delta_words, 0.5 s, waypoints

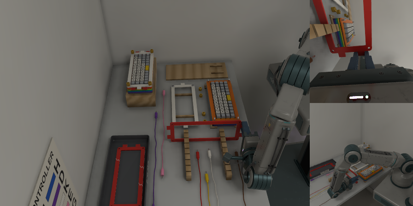R 270 885 801, 1 1 100, 0 -100 1, 17. Base. Camera 980, -5 68 73, 100 7 0

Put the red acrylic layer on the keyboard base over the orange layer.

R up 62 away 7 tipnear 6 cw 6 tipleft 1 close 17 B500500500
